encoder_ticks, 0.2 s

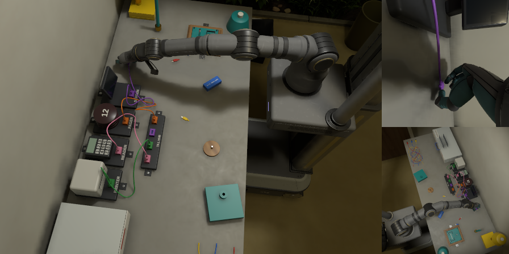R joints -13 74 -28 45 1 20 -14, 740 -38 7, 16 -54 -82, 96 29 0, 10, tips 14 23 90, 15 55 92, 5 37 63. Torso joints 542. Base. Camera 439 741 1047, 1 -44 -90, -99 -11 4
1895,2889,1731,2557,2060,2281,1893,10,14,23,90,15,55,92,5,37,63,542,0,0,2048

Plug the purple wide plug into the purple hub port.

1895,2904,1729,2549,2060,2275,1900,10,14,23,90,15,55,92,5,37,63,542,0,0,2048
